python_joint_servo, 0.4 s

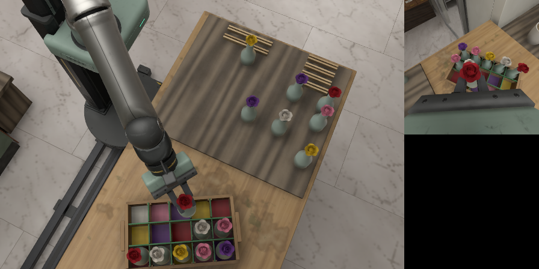R joints 39 26 0 97 16 16 -20, 570 -409 1060, 56 -36 -75, -55 -84 0, 21. Torso joints 519. Base. Camera 665 -517 1946, -14 30 -94, 91 42 0
arm.servo_j([0.674, 0.455, -0.008, 1.700, 0.276, 0.274, -0.341])
arm.gripper.move(0.021)
torso.move(0.519)
base.move(0.000, 0.000, 0.000)

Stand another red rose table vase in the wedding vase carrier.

arm.servo_j([0.698, 0.600, -0.039, 1.607, 0.282, 0.212, -0.312])
arm.gripper.move(0.000)
